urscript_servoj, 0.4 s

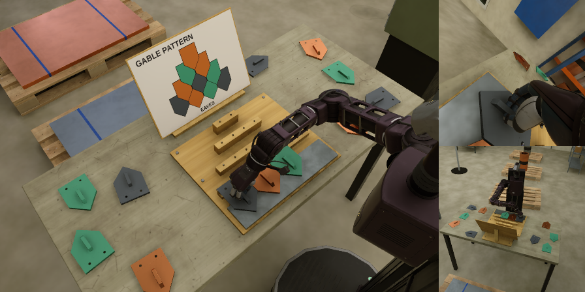R joints 65 27 -79 108 64 -59 4, 438 71 45, 4 1 -100, 27 96 2, 8, tips 13 31 103, 20 51 104, 5 51 104, -8 36 47, -18 35 43. Torso joints 627. Base. Camera 165 543 1055, 35 -47 -81, -81 -58 -2
servoj([1.1402, 0.4632, -1.3704, 1.8797, 1.1252, -1.0246, 0.0696])
rq_move(231)
set_thumb([0.013, 0.031, 0.103])
set_index([0.020, 0.051, 0.104])
set_middle([0.005, 0.051, 0.104])
set_ring([-0.008, 0.036, 0.047])
set_little([-0.018, 0.035, 0.043])
set_torso([0.627])
set_base([0.000, 0.000, 0.0000])

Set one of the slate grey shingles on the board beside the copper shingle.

servoj([1.1373, 0.4587, -1.3722, 1.8731, 1.1222, -1.0229, 0.0683])
rq_move(253)
set_thumb([0.014, 0.041, 0.099])
set_index([0.018, 0.044, 0.102])
set_middle([0.005, 0.047, 0.102])
set_ring([-0.008, 0.035, 0.048])
set_little([-0.018, 0.034, 0.043])
set_base([0.000, 0.000, 0.0001])
